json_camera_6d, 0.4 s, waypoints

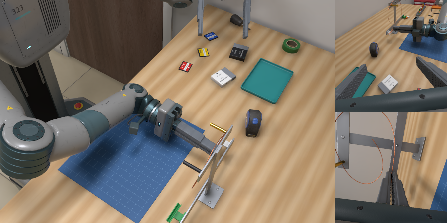R 115 99 887, 82 52 -22, -13 56 82, 5. L 169 -241 1030, -5 99 -10, -100 -5 -5, 128. Camera 830, 3 -62 -79
{"right": {"position": [0.115, 0.099, 0.887], "rotation": [-0.550, 0.647, -0.528, -0.132, 0.557, 0.820], "gripper": 0.005}, "left": {"position": [0.169, -0.241, 1.030], "rotation": [0.058, -0.097, -0.994, -0.997, -0.052, -0.053], "gripper": 0.128}}

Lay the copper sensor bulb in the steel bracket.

{"right": {"position": [0.115, 0.100, 0.889], "rotation": [-0.550, 0.646, -0.530, -0.151, 0.547, 0.824], "gripper": 0.000}, "left": {"position": [0.169, -0.240, 1.031], "rotation": [0.057, -0.097, -0.994, -0.997, -0.052, -0.052], "gripper": 0.128}}
